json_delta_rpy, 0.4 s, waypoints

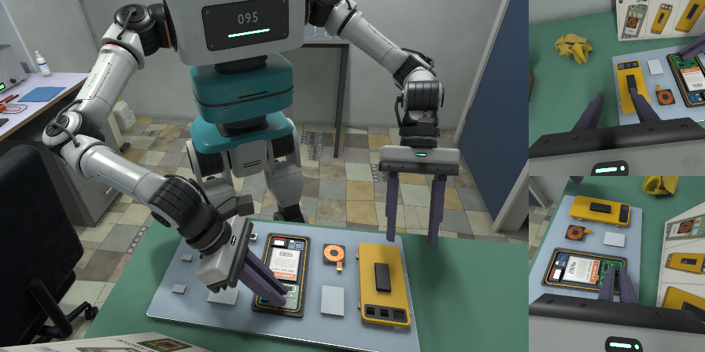R 612 -124 38, 30 49 -82, 86 -51 1, 11. L 626 140 93, 53 -31 -79, -51 -86 -1, 62. Base. Camera 931 -235 585, -74 24 -62, 34 94 -6

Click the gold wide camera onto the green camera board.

{"right": {"position": {"x": -0.8, "y": 0.5, "z": -2.0}, "rotation": {"roll": -0.7, "pitch": 0.9, "yaw": 0.0}, "grip": 0.20}, "left": {"position": {"x": 1.2, "y": -0.4, "z": -1.0}, "rotation": {"roll": 0.0, "pitch": 0.1, "yaw": 0.0}}}
